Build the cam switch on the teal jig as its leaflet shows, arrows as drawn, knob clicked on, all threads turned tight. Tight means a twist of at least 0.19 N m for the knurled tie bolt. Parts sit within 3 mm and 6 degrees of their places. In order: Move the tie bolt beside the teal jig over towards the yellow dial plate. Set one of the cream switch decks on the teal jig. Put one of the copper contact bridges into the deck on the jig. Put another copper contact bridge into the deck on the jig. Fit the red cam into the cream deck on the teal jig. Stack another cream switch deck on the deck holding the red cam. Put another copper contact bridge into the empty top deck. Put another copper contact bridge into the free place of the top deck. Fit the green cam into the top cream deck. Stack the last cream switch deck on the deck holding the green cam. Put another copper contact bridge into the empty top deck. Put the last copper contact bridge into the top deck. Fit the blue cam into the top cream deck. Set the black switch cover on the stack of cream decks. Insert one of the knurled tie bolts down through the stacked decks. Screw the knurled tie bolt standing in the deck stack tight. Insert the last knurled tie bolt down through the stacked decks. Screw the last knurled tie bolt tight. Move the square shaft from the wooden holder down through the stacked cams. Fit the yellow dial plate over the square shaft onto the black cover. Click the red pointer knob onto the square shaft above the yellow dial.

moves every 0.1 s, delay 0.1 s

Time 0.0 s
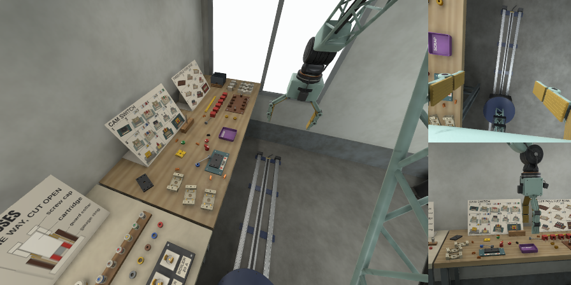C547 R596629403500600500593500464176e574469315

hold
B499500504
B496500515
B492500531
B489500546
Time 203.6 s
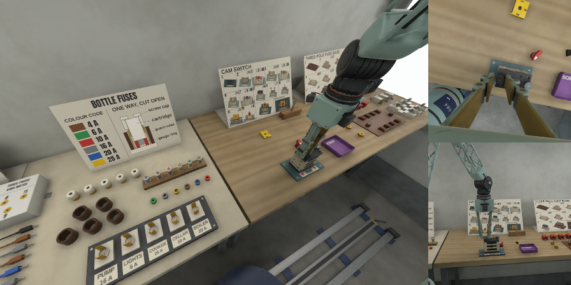C547 R592619350500600500583500556032e569448274

R500500500500459500500
R500500500500459500500
R500500500500459500500
R500500500500459500500
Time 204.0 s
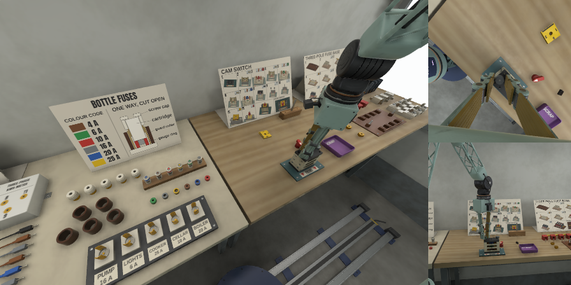C547 R592619350500600500536500593032e569448274

R500500500500459500500
R500500500500459500500
R500500500500459500500
R500500500500459500500
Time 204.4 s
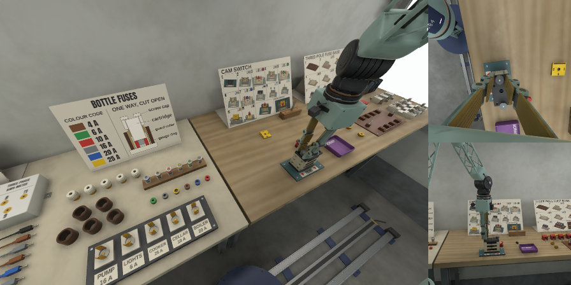C547 R592619350500600500476500597032e569448274

R500500500500459500500
R500500500500459500500
R500499499501465500500
R500499500501480500500
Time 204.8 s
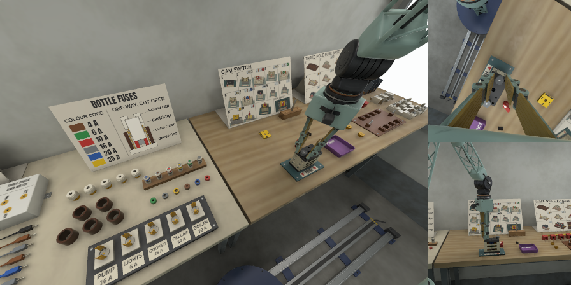C547 R592619350500600499425500566032e569448274

R500500500500493500500
hold
hold
R500499500500504500481
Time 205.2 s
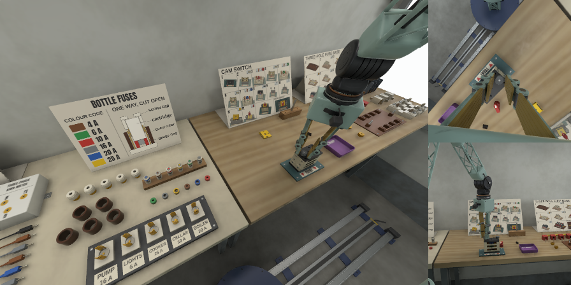C547 R592619350500600500414500551032e568448274

R500500500500508500500
R500500500500521500500
R500500500500534500500
R500500500500540500500
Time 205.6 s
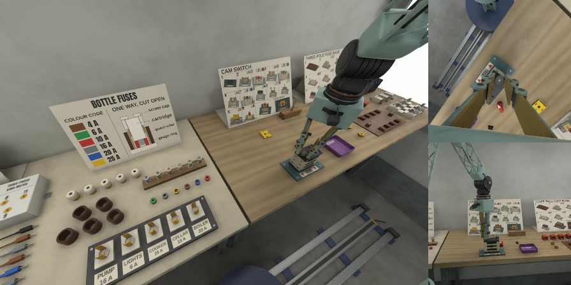C547 R592619350500600500422500563024e568448274

R500500500500541500500
R500500500500541500500
R500500500500541500500
R500500500500541500500
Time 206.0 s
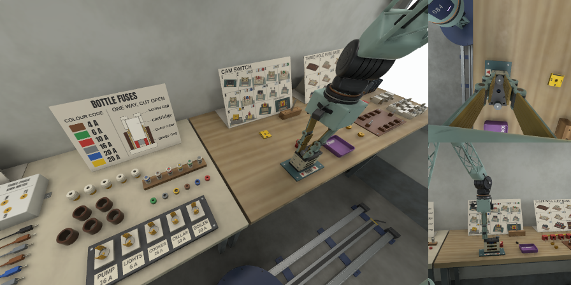C547 R592619350500600500471500596023e569448274

R500500500500542500500
R500500500500542500500
R500500499500541500500
R500500499500541500500
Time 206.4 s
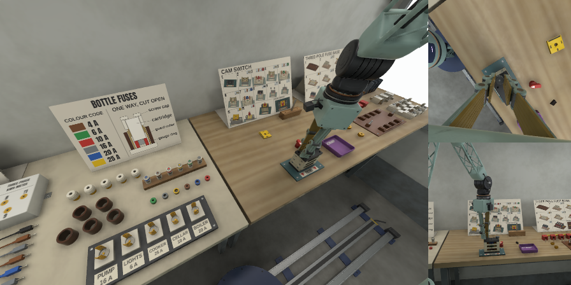C547 R592619350500600500532500595023e569448274

R500500499500541500500
R500500499500541500500
R500500499500541500500
R500500499500541500500
